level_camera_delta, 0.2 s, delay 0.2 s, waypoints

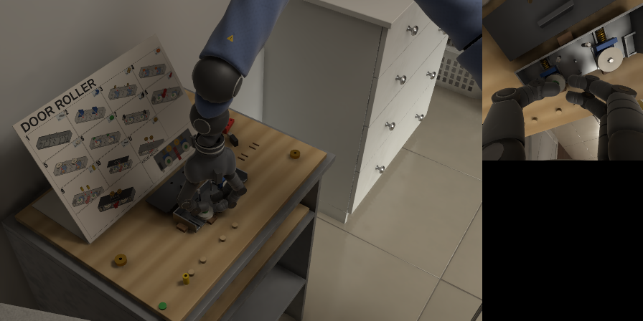R -68 982 872, -3 100 -1, 91 3 42, 10, tips 0 -16 157, 15 17 160, -15 17 160. Base. Camera 1023, 0 69 72, 100 0 0

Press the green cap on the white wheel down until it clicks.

R503479501501499497515t500485513i500500500m500500500 B500500500
